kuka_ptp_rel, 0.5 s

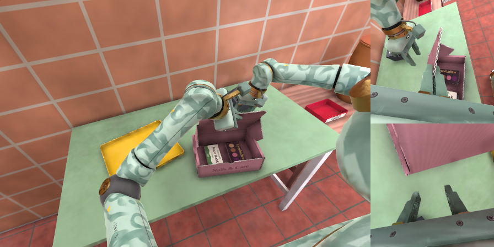R joints 107 26 -105 65 -91 78 20, 648 -145 904, 9 29 -95, 13 95 30, 50. L joints 77 19 -52 108 95 -91 -8, 519 -49 1033, 28 -69 -67, -86 14 -49, 2. Torso joints 248. Base. Camera 137 197 1420, 72 -14 -68, -26 -96 -7

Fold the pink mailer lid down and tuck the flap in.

R: PTP_REL {A1 -8.89, A2 -9.53, A3 1.66, A4 -18.45, A5 6.26, A6 5.72, A7 -13.60}
L: GRIP(0.2)
